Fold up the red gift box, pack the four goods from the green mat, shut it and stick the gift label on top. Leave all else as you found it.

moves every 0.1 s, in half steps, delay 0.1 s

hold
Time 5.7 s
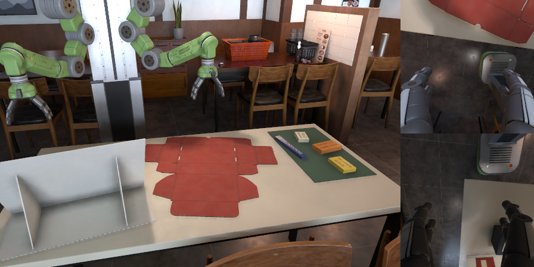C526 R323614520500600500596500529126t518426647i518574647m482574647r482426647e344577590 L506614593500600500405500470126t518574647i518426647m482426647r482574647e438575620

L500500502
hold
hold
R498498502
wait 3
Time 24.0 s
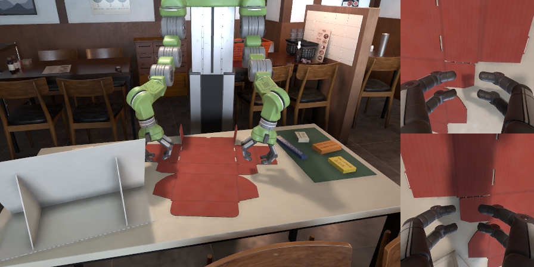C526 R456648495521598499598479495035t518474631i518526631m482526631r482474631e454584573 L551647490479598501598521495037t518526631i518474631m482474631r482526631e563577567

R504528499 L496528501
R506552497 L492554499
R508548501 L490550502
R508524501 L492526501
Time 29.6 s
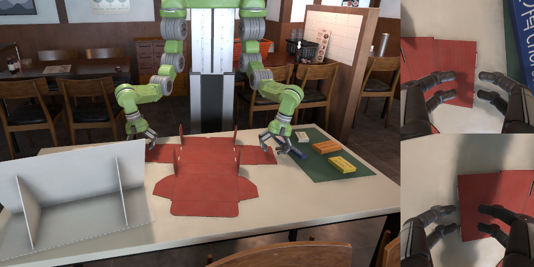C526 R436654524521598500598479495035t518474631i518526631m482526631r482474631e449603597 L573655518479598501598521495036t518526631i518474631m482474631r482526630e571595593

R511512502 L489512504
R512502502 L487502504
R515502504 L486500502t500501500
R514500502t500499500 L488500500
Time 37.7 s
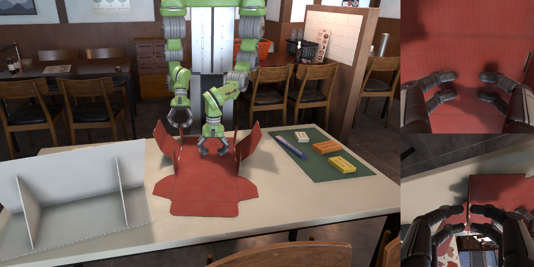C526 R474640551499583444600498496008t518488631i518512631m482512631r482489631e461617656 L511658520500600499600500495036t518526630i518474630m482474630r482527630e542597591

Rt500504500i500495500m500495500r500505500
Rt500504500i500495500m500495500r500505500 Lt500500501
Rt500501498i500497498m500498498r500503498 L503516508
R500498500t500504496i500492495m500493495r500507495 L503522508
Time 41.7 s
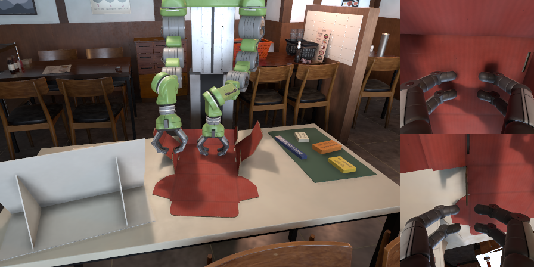C526 R470635483507596474600491496024t519480630i518520630m482520630r482480630e465588575 L511657520499600499600501496035t518526630i518474630m482474630r482526630e542597591

hold
R500502498t500501500i500499500m500499500r500501500
R500516500
R502536500t500501500m500500501
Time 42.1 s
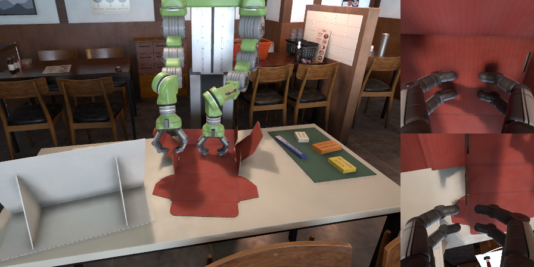C526 R471635483507596473600492497023t519480630i518519630m482519630r482480630e465588575 L511657520499600499600501495035t518525630i518474630m482474630r482526630e542597591

R502542498t500501500i500499500m500499500 Lt501501503
R502532498t500504499i500495498m500495498r500505498
R500518498500498500500t500502500i500498500m500498500r500502500
Rt500502499i500496498m500496498r500504498 Li500493505
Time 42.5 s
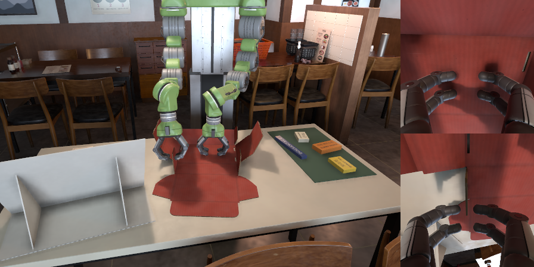C526 R471642483507596474600492497018t519483630i518517630m482517630r482483630e465589575 L511657520499600499600501495035t519525630i518474630m482474630r482526630e542597591

Rt500505497i500492496m500492496r500508496
R500500500t500499501i500501501m500500501r500499501
Rt500503501i500498502m500497502r500502502
Rt500502502i500499503m500499503r500501503 Lt500502502
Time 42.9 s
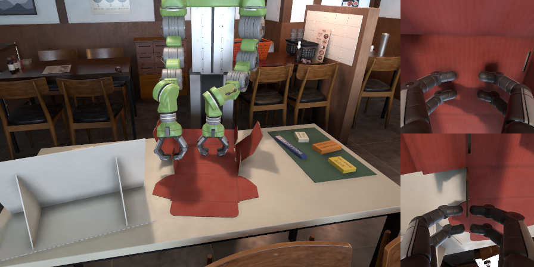C526 R471642483507596474600492497012t519485629i518513628m482513629r482487628e465590575 L511657520499600499600501495035t519525630i518474630m482474630r482526630e542597591

Rt500504501i500496501m500496501
Rt500504500i500495500m500495500r500504500
Rt500504500i500495500m500495500r500505500 Li500492506r500501503
Rt500504500i500495500m500495500r500505500 L504534511
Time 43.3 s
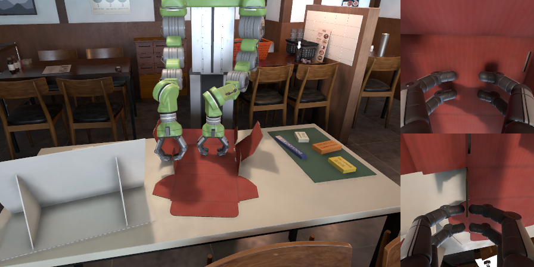C526 R471642483507596474600492497004t519489631i518510630m482509631r482489630e465590575 L511657520499600499600501495035t519526630i518474630m482474630r482526630e542597591

Rt500504500i500495500m500495500r500505500
Rt500499500i500499500m500499500r500501500
Rt500502497i500494496m500495496r500505496 Lt499502502m500496502
Rt500506495i500489492m500490493r500510493
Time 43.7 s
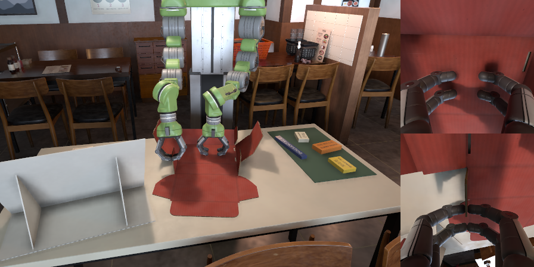C526 R471642483507596474600492497001t519491631i518507631m482506631r482492631e465590575 L511657520499600498600501495035t519525630i518474630m482474630r482526630e542597591

Rt500509494i500487491m500487491r500513491 Li500491506
hold
Rt500509495i500487492m500487492r500513492 Lr500502503
Lm500496503
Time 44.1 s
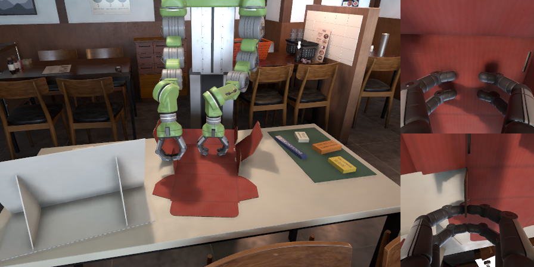C526 R471642483508596474600491497000t519492630i518506630m482505629r482494629e465590575 L511657520499600498600501495035t518525630i518474630m482474630r482526630e543597591

hold
Ri500486491 Lt500503503
R500500500
hold
R499498504 Lt501503502
R499494508498500500500 Li500490506
R501490516496500501500
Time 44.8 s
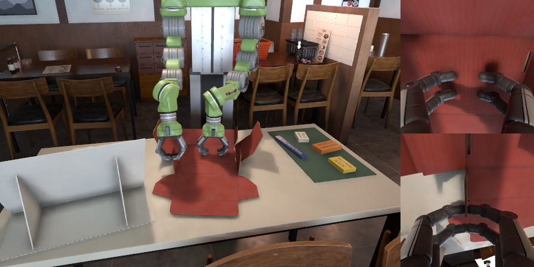C526 R471642483508596473600491497000t519492630i518506630m482505630r482494629e465590576 L511657520499600498600501495035t518525630i518474630m482474631r482526630e543597591

R504486524494500501500
R506484534492500499500
R505484542490500500500 Lr500503503
R506488548488500502500 Li500490506
